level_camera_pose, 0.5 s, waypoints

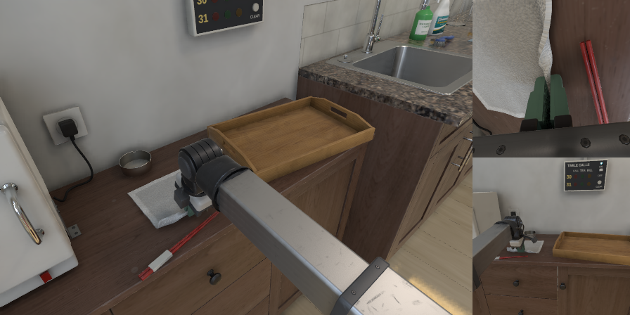R -117 504 516, -21 94 26, 60 34 -73, 4. Camera 530, -2 57 82, 100 3 0
R471626379479594526560534427004

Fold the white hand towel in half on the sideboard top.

R472620378479594526560534427035
